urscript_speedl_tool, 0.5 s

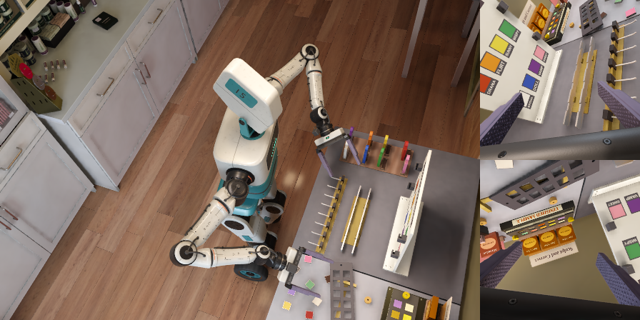R 98 1699 541, 88 39 -25, 42 -44 79, 128. L 238 1696 1022, 37 50 -79, -83 56 -3, 128. Base. Camera 1897, -11 83 54, 99 13 0

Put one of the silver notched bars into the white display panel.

speedl(in_tool([0.041, 0.090, 0.016, -0.16, 0.01, 0.29]), a=5) # right
rq_move(80) # right
speedl(in_tool([-0.013, 0.020, 0.070, -0.29, -0.17, -0.01]), a=5) # left
rq_move(72) # left
set_base([0.000, 0.000, 0.000])
